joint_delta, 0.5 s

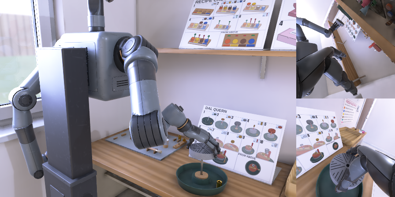R joints -36 39 -27 130 -30 -75 123, 346 -320 160, 37 9 -93, 31 -95 2, 96, tips 14 -10 122, 30 116 119, 6 119 120, -18 112 117. L joints -53 13 -20 63 -9 104 -91, 92 265 114, 88 34 32, -28 93 -22, 96, tips 17 13 122, 29 -106 123, 6 -107 125, -18 -107 121. Torso joints 851. Base. Camera -547 -792 614, 73 64 -23, 66 -75 0

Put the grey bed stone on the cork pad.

R488500499498479516517500t501534504i499490503m500485503r501486504 L501500500497501502500500i500500500m500500500 B500500500
